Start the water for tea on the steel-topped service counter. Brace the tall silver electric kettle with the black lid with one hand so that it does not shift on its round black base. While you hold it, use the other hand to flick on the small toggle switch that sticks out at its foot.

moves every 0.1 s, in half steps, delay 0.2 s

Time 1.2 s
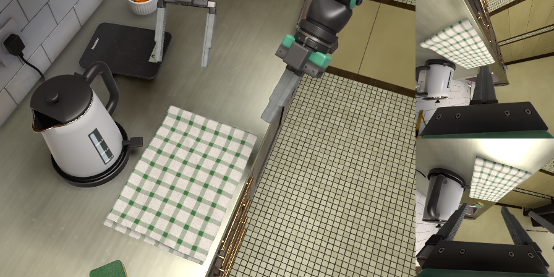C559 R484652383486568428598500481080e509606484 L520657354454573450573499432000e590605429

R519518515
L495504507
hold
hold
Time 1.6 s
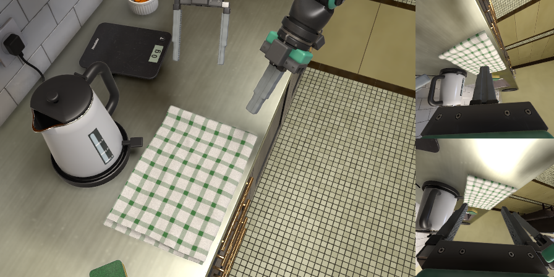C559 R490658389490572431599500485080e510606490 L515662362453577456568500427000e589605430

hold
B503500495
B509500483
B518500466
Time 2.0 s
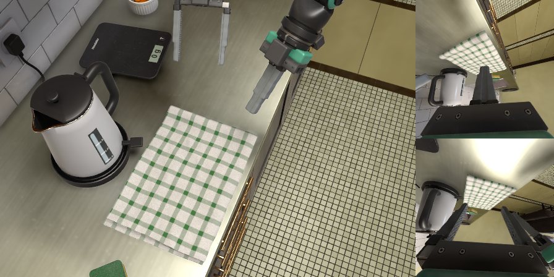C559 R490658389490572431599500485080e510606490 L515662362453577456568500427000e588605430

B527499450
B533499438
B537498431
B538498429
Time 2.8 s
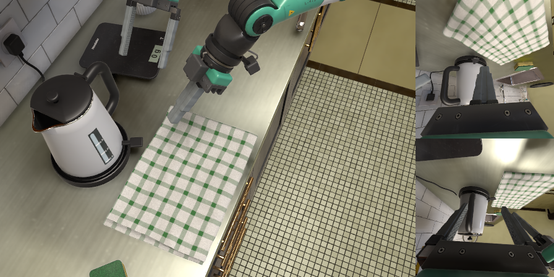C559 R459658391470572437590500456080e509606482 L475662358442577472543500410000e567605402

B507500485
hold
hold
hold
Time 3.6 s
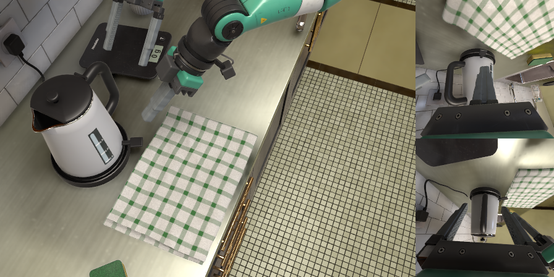C559 R452658394465572440586500449080e509606480 L465662359440577477535500406000e558605394

R461500428505500497500 L456552485
R460516426505500497500 L458558486500502500500
R466524437505500497500 L470556491
R471522452504500498460 L482544496
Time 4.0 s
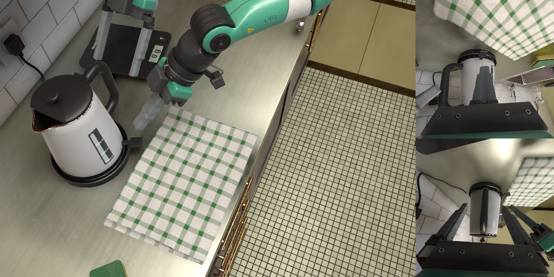C559 R447657385466574442586500449080e504606473 L459669357440577477535500406000e552604392

R482514471502500499460 L493532499
R489510483502500499460 L498520501
R496504493502500499460 L500510500
R498502496500500500460
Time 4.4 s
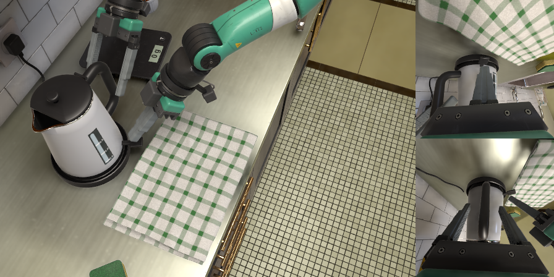C559 R442661377466575443586500449060e497606462 L456677356440577477535500406000e544601389

R500500500500500500461
hold
hold
hold
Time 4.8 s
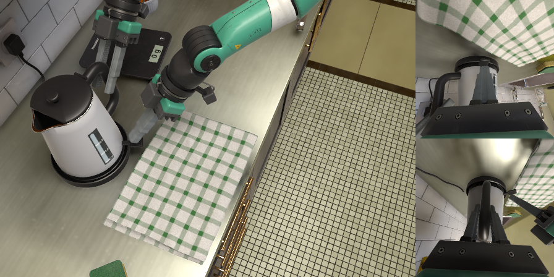C559 R442661376466575444586500449021e496606461 L456677356440577478535500406000e543600389

hold
L500510500
L500520500
L503526501
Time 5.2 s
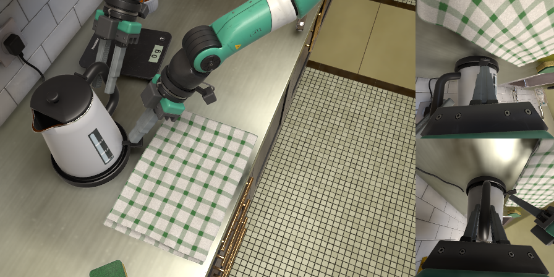C559 R442661376466575444586500449021e496606461 L456677356440577478535500406000e543600389

L505524502
L506518503
hold
hold
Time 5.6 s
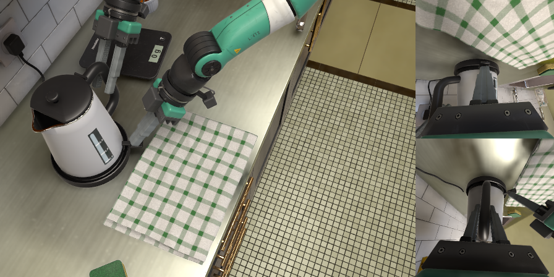C559 R442661376466575444586500449021e496605461 L456681356439576477535500406000e541599388

hold
L503488501
R500500500500500500540 L504472503501500502500
R500500500500500500540 L508452502
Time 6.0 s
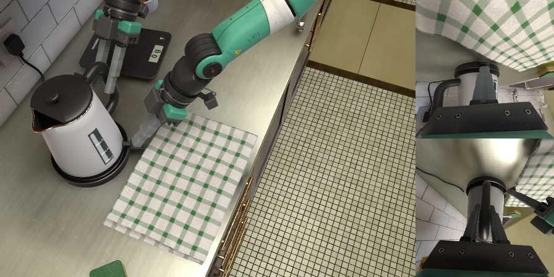C559 R442661376466576444586500449021e496606461 L456682357440577478535500406000e540599388

R500500500500500500540 L516442505499500503540
R500500500500500500540 L527438508499500503540
R502498504 L534438513499500503540
R512488518496500502500 L541442516499500503540
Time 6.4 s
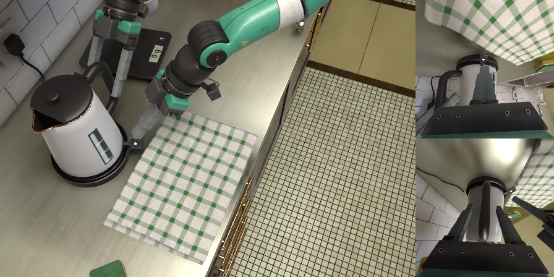C559 R442661376467576444586500449061e496606461 L458673357439576478535500406000e548602390

R524476539493500504500 L544446517499500503540
R539462563489500506500 L544456517499500503540
R546454575488500507500 L540464515498500501535
R544454572488500507500 L531474511
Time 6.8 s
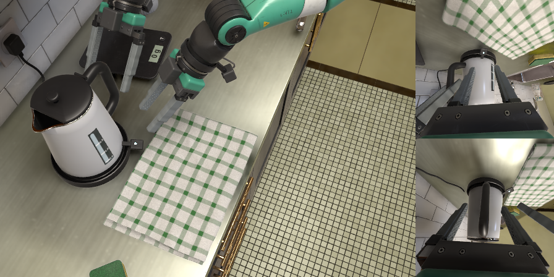C559 R444659380466574442586500449080e498606465 L466663360438575477534500406052e559605394

R537464560489500506500 L521482509500500500500
R521478534 L511490503
R509490516
R501496502498500501500
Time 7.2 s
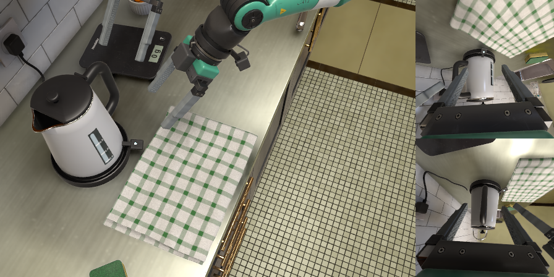C559 R452651393463568437586500449080e509606480 L471658362438575477534500406080e566606397

hold
hold
hold
hold
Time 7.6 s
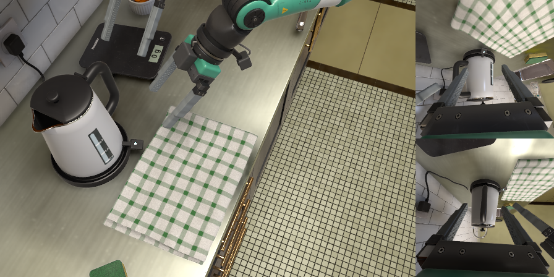C559 R452650394463567436586500449080e511605482 L472658362438575477534500406080e567606397

hold
hold
hold
hold
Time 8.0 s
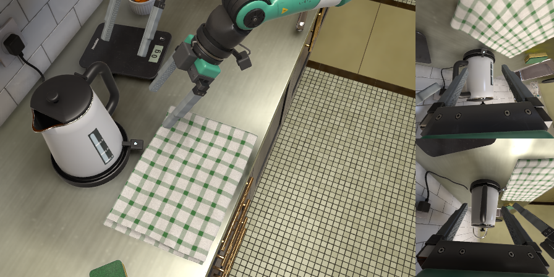C559 R453650393463567436586500449080e511605483 L472658362438575477534500406080e567606397

hold
hold
hold
hold
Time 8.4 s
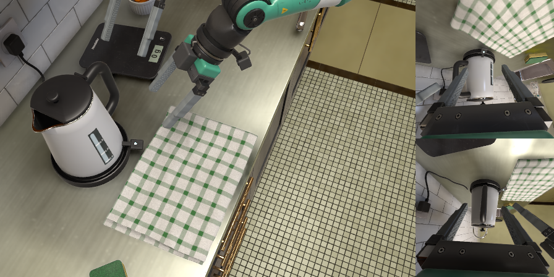C559 R453650393463567436586500449080e511605483 L472658362438575477534500406080e567606397

hold
hold
hold
hold
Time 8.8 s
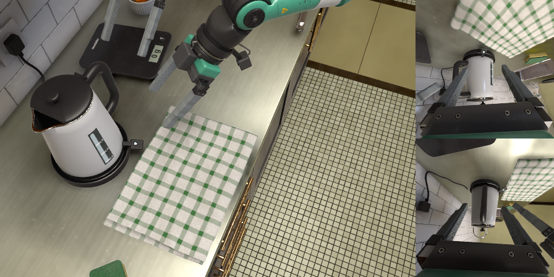C559 R453650393463567436586500449080e511605482 L472658362438575477534500406080e567606397

done
